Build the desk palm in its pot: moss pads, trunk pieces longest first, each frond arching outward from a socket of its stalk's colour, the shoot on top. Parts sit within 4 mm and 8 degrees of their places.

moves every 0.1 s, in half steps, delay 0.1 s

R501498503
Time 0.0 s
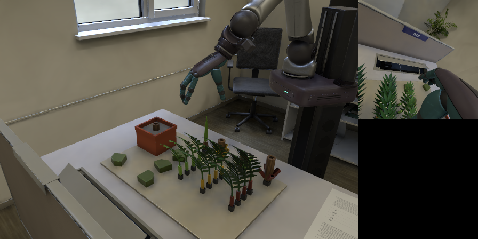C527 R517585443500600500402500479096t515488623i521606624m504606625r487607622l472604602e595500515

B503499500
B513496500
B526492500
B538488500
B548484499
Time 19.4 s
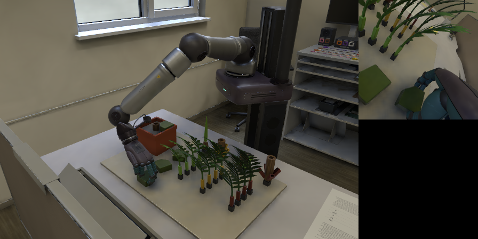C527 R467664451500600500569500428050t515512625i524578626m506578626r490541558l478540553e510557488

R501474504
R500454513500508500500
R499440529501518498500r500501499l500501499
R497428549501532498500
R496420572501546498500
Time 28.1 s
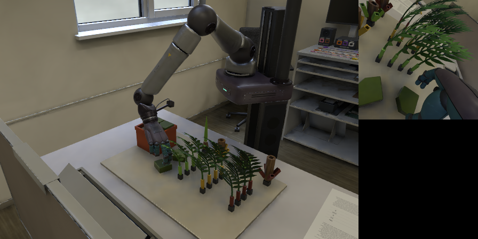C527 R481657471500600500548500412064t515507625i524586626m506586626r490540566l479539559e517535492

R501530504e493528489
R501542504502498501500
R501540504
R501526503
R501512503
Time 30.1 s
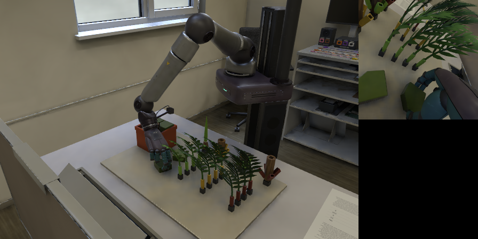C527 R481664471500600501549501413051t515512625i523578625m506577625r490540563l479539556e515542490

Rr500500497l500500498
hold
Rt501513499r500501497l500501498
R501492503
R501478504
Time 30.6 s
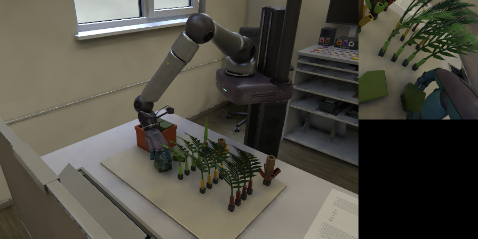C527 R481664471500600501549501413051t515512625i524578626m506577625r490541558l479540553e516541490

R495458509498496499500r500501499l500501499
R488440517496494499500
R486420525494488498500
R488400532496484499500r500501499
R493390536496482499500
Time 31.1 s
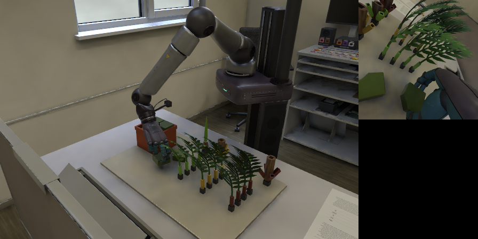C527 R479655473500600499552499415051t515512625i524578626m506577625r490542557l478542552e516536493

R497394541498480499500
R497412556501480498500
R491430573503480499500
R484448589504482499500
R478464602504482501500
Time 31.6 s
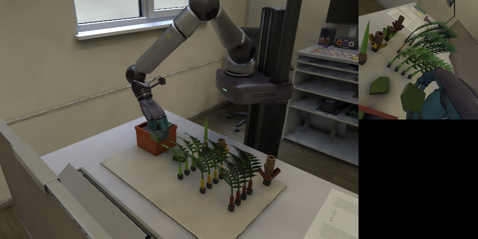C527 R477634485501600498565498424051t515512625i524578626m506577625r490542556l478542551e519523500

R480482596504482501500
R482500582501484503500
R488516557502488501500
R493526534500492500500
R497524516500494500500
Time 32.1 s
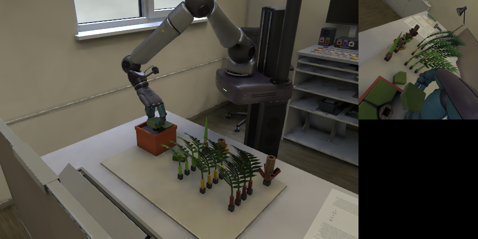C527 R473632501500600500572500431051t515512625i524578626m506577625r490542556l478542551e515523504

hold
hold
hold
hold
R502500501
R501502498
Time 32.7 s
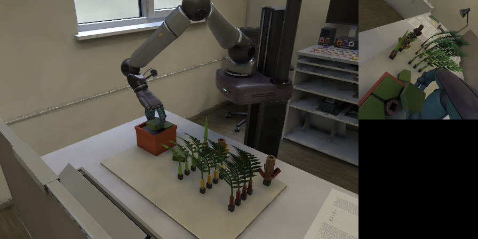C527 R473635503500600500574500433051t515512625i524578626m506577625r490542556l478542551e513525504

R501506498
R501508498
R500508500
R501508503
R501506504
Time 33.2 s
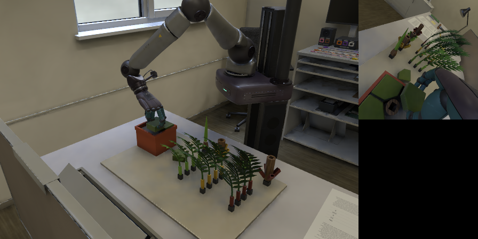C527 R472637502500600500574500433051t515512625i524578626m506577625r490542556l478542551e512526504

R502506507
R500506506
R501508504
R501510503
R501512503
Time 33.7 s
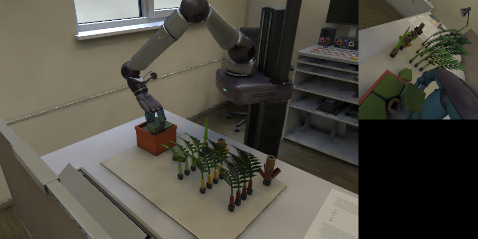C527 R472639503500600500574500433051t515512625i524578626m506577625r490542556l478542551e511527504

R501512503
R501512503
R502512501
R502512501
R502510501
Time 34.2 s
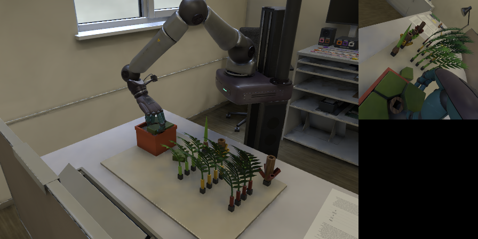C527 R472641503500600500574500433051t515512625i524578626m506577625r490542556l478542551e510529503

hold
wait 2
Rt501506500i500497500m500497500
Rt500501500i500501500m500500501
Rt500498500i500502500m500502500
Rt500496500i500505500m500505500
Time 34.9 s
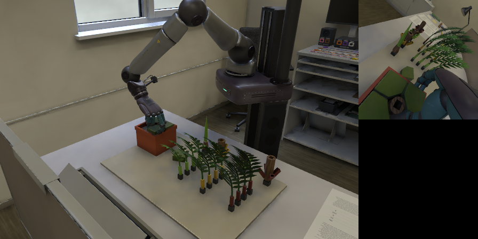C527 R472642503500600500574500433053t516510625i524579626m506577626r490542556l478542551e510530503

Rt500495500i500507500m500509500r500499502l500499501
Rm500509500r500499504l500498504
Rt499500500m500508500l500499503
Rm500502500r500499507l501498503
R501490503r500499504l501499504
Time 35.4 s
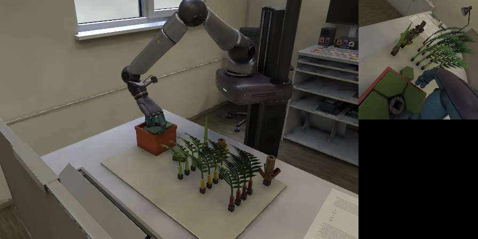C527 R472643502500600500574500433065t515506625i524585626m507588626r490541560l478540555e510530503

R501478503r500500502l501499504
R509468499500498500500m500499500r500500502l500501503
R521464492499492502500l500500502
R543468482501484503500
R564472470502476501500r500500501
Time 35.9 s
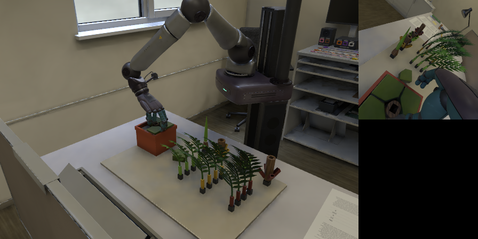C527 R475637501499600500577501436064t515507625i524586626m507587626r490540565l479539559e514525503

R584482462502468501500
R593496458503464499500
R589516465501464498500
R577536474501466498500
R555556484501472498500
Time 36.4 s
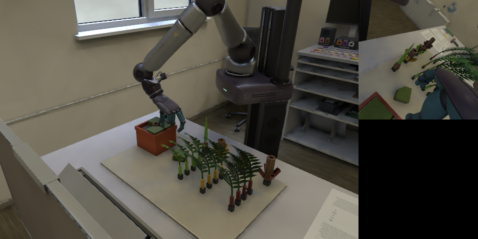C527 R493638493499600501590501456064t515508625i524586626m507587626r490540566l479539560e525521497

R536572493503476499500e495548463
R518580489500482500500e484560464
R508576482498486499500
R507562477496492501500
R508544475496496501500
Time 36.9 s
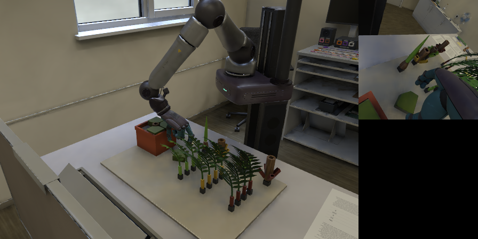C527 R497653489500600501595500469064t515508625i524586626m507587626r490540566l479539560e523532491

R508524482
R506510489
hold
hold
hold
R499514504500498500500
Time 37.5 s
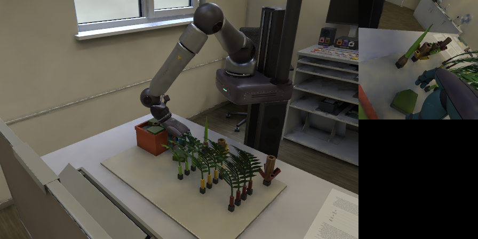C527 R498656487500600500595500469064t515508625i524586626m507587626r490540566l479539560e522534489

R499530504
R501542504
R501542503
R501528503
hold
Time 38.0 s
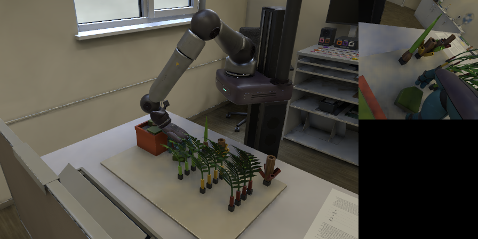C527 R498664487500600500595500470064t515508625i524586626m507587626r490540566l479539560e520540488

hold
Rt500503500i500497500m500495500
hold
Ri500497500m500495500
Rt500503500i500496500m500495500
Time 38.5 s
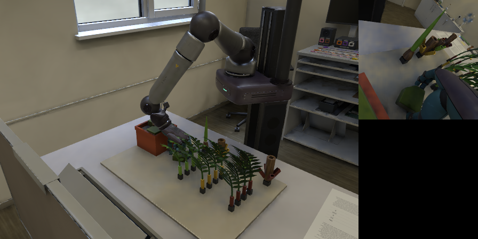C527 R498664487500600500595500470057t515510625i524583626m506582626r490540566l479539560e519540488

Rt500503500i500496500m500494500
Rt500503500i500496500m500494500
Rt500499500i500494500m500499500
hold
Rt500501499i500499499m500498499
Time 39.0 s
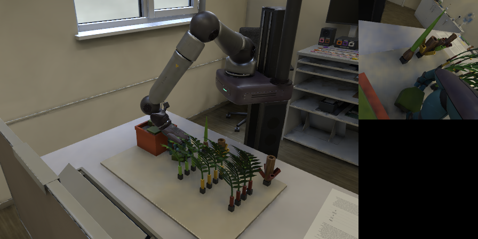C527 R498664487500600500595500470053t515509625i524577626m506578626r490540566l479539560e519540488

Rt501508499i499499499m500496499r500500499l500500499
Rt501513499i499497499m500494498r500500497l501500497
Rt501513499i499495499m500494498
Rr500500497l501501497
Rt500512499i500493500m500493499r500500497l501501497
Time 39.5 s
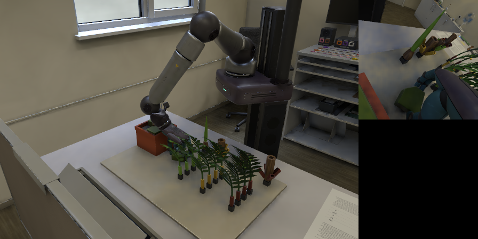C527 R498664487500600500595500470051t515511624i523577625m507577625r490540563l479539557e519540488

hold
Rr500500497l500500498
Ri499494499r500500497l500500498
hold
Rr499501498l500501498
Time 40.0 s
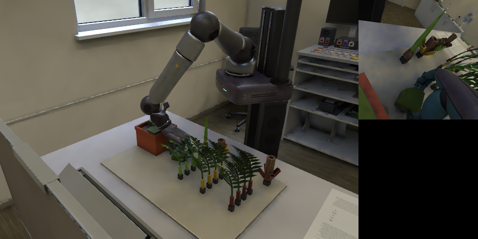C527 R498664487500600500595500470051t515511624i524577625m507577625r491540558l479540553e519540488

R501494503
R501484504
R498468512501498498500r500501499l500501499
R493454523501498496500
R489436528502502494500
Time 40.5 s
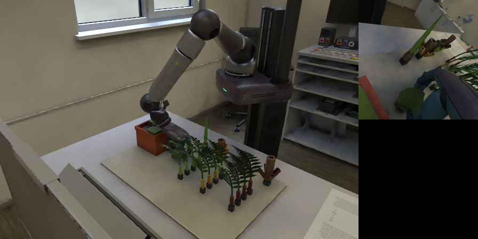C527 R497660489501600500596500471051t515511624i524577625m507577625r490542557l478541551e520537489

R486416523502506494500r500501499
R484398518501512496500
R477390514503516499500
R465396518503520499500
R450412526502522501500
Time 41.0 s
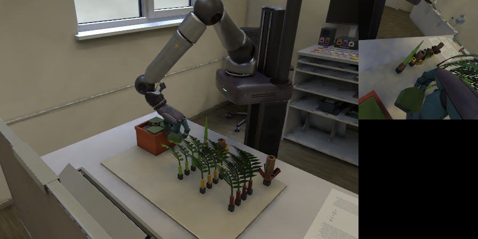C527 R493640492503600502593498463051t515511624i524577625m507577625r490542556l478541551e523525495

R428432542502524501500
R408452557501528503500
R394468569499530504500
R388484575498530506500
R397498572498528506500
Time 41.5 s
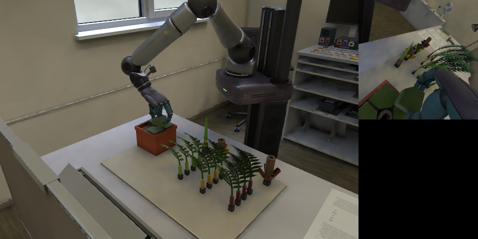C527 R476630502502600502585499447051t515511624i524577625m507577625r490542556l478541551e518523502

R413514562499526504500
R439524546499522504500
R464530528497516501500
R485524514
R496514505
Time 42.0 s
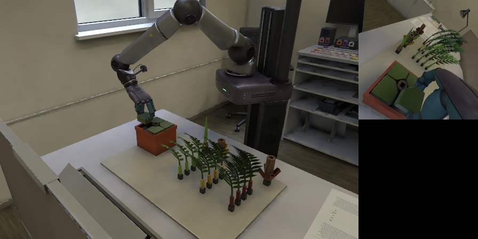C527 R461634512500600500574500433051t515511624i524577625m507577625r490542556l478541551e505530509

hold
R501500503
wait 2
R502500501
R503502499
R503504497
R501504496
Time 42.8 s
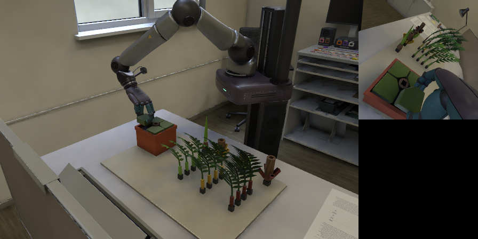C527 R461635512500600500574500433051t515511624i524577625m507577625r490542556l478541551e504531509

R501506498497500501500
R502508501
R504508501
R504508501
R504506501
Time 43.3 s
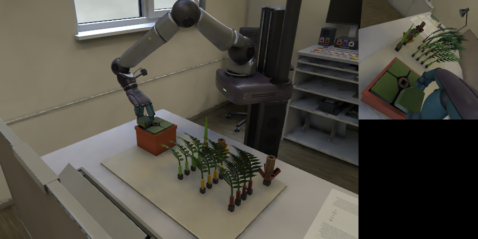C527 R461637511499600499574500433051t515511624i524577625m507577625r490542556l478541551e504532509

R504506501
R503506503
R503508503
R503510503
R501512503
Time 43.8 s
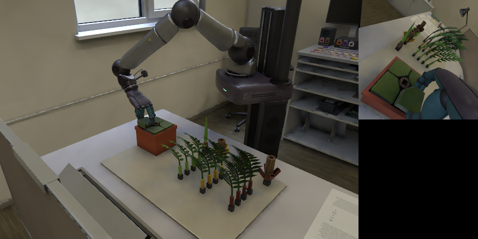C527 R461639511499600499574500433051t515511624i524577625m507577625r490542556l478541551e504532509

R501510503
hold
Ri500495499m499493498
hold
hold
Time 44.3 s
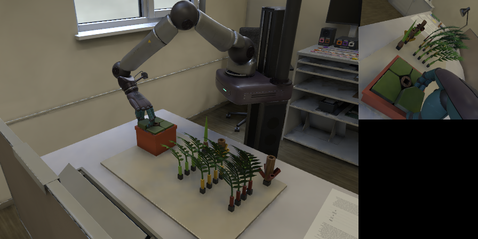C527 R461641511500600499574500433051t515511624i524577625m506576625r490542556l478541551e503533509

Rt500506500i500497500m500496499
Rt500501500i500500501m501500500
Rt500498500i500502500m500502500
Rt500496500i500505500m500505500
Rt500495500i500509500m500509500r500499502l500499501
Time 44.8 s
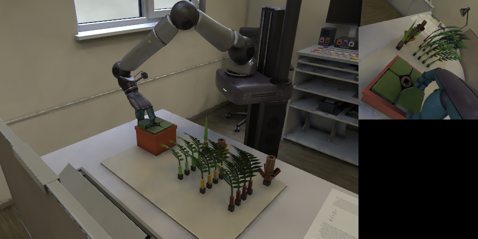C527 R461641511500600499574500433054t515509624i524578625m506578625r490542556l478541551e503533509

Rt500497500i500509500r500497503l500499504
Rt500501500i500508500m500505500r500498506l500499503
Rl501499506
R502492501t500511500i500490500m500495500r500500507l501499506
R504478501t500506500
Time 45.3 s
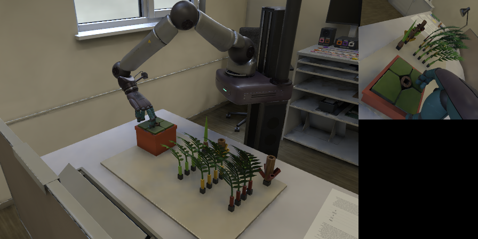C527 R461641511500600499574500433062t515509624i524587626m506585625r490540563l479539558e503533509

R511470497t500505500i500490500m500495500
R523470493496502501500t500504500m500495500
R545474483489502501500m500496500
R570480472482506503500t500499500i500499500m500499500
R593482460479506502500t500504500i500497500m500498500r500500499l500500499
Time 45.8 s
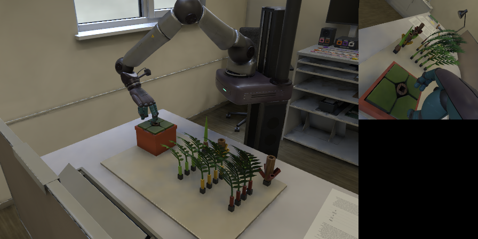C527 R467635508499600494573497432046t515516624i524577626m506577625r490540566l479539560e508526509

R608486453477508501500t501500500i500499500m500499500r500501500
R618490447479510500500t501505500i500498500m500497500r500500499
R623494443482510498500t500500499i500501500m500499500r500500501
R626496440486510498500t499500500e562456490
R627498438490508497500t500499500m500501500e563462487
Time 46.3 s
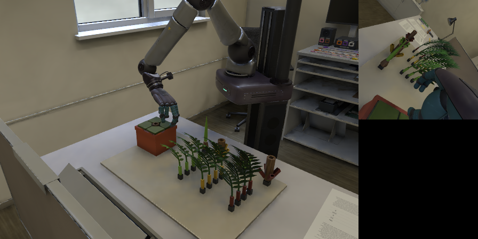C527 R491633496498598480569487428042t515518624i524575626m506575625r490540566l479539559e520515509

R626498435495508496500i500501500e566464485
R626498433497506495500e569466488
R626496429502506494500e573468488
R629496426507504492500e580470488
R630494422511502491500
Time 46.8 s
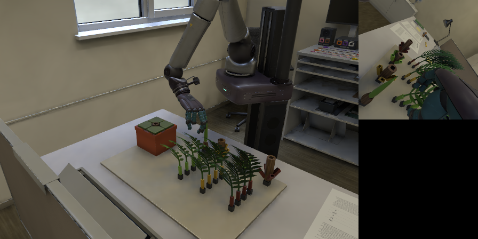C527 R518633481500598480565484425044t515517624i524576626m506576625r490540567l479539559e535508506

R633494421515500492500
R633494419518498495500
R633492419522496497500
R633492419523494501500
R635494419522492503500
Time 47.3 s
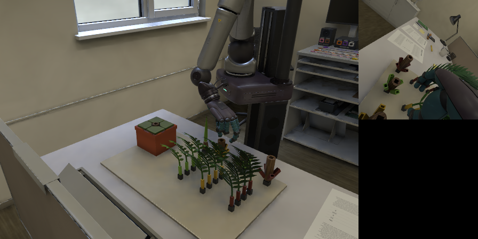C527 R546632464504600494565493425044t515517624i524576626m506576625r490540567l479539559e553503505

R634500423517492505500
R629504432511490506500e572506485
R613508444504490506500
R594510456499492504500
R567510469495494503500
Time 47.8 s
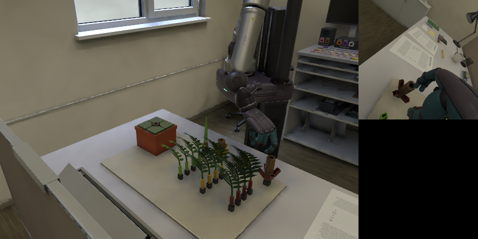C527 R572634450500600503570502429044t515517624i524576626m506576625r490540567l479539559e568503502

R544508480
R522504490496498501500
hold
R503500499
hold
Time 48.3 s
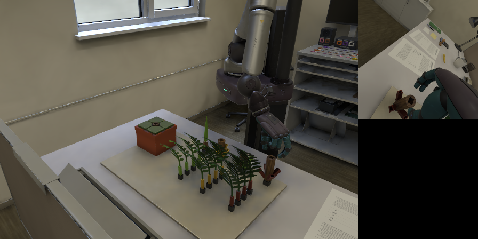C527 R577635447499600500572501430044t515517624i524576626m506576625r490540567l479539559e570504501

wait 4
R499498504
hold
hold
R499500502
hold
hold
R497518501
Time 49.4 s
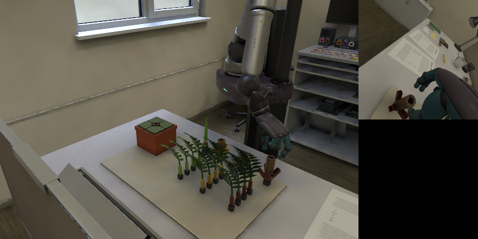C527 R577635447499600500572501430044t515517624i524576626m506576625r490540567l479539559e569504501

R497536501
R497548501
R497546501
R499530504
hold
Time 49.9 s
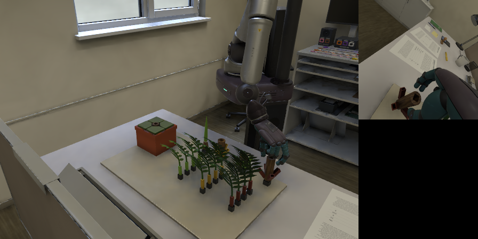C527 R577643447499600501572501430044t515517624i524576626m506576625r490540567l479539559e568510495

R501504503
Rt500505500i500494500m500495500
hold
Rt500505500i500494500m500495500
Rt500504500i500494500m500495500
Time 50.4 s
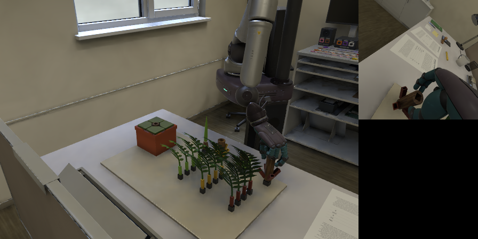C527 R577644447499600500572501430035t515521624i524571626m506572625r490540567l479539559e568510494

Rt500504500i500494500m500495500
Rt500504500i500494500m500495500
Rt499504500i500494500m500495500
Rt499500500i500499500m500495500
Rt500499500m500495500
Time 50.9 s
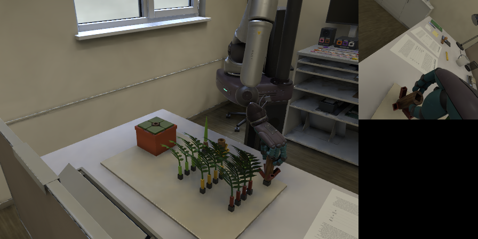C527 R577644447499600500572501430025t515525625i524564626m506565626r490540567l479539559e568510494

Rt501506499i499496499m500499499r500500499
Rt501513497i499493498m500497498r500500497l500500498
Rm500498498
Rt501513497i499493498m500496498r500500497l501500497
Rt501513497i499492498m500495498r500500497
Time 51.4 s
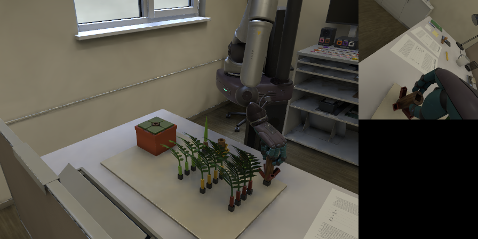C527 R577644447499600500572501430023t515526624i524563626m507564625r490540564l479539557e568510494

Rr500500497l501501498
Rt501514497r500500497l500500498
Rr500500497l500500498
Rt502514496m499494498l500500498
Rt502514496i498491497r500501497l500501498
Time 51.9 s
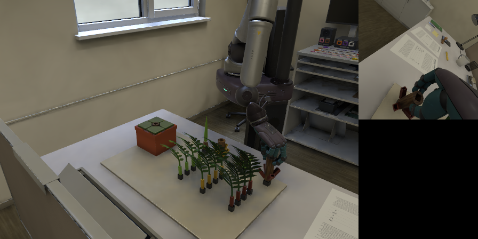C527 R577644447499600500572501430022t515526624i525563626m507564625r491540559l479540554e568510494

R499490502t502515496l500501498
R499474502
R499460502r499501499l500501499
R501452503t502516496l500501499
R494450504499502497500t502517495i498490497m500493497r499501499
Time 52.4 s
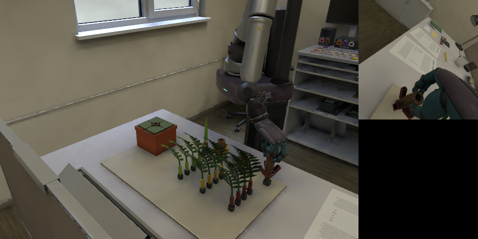C527 R577638447499600500572501430022t515527624i524563626m506564625r490541557l478541551e568507498

R483452507499506496500r500501499
R460450512499512491500r500502499
R434448521500522487500e478474537
R411446530499530483500e470474541
R393446539499536483500
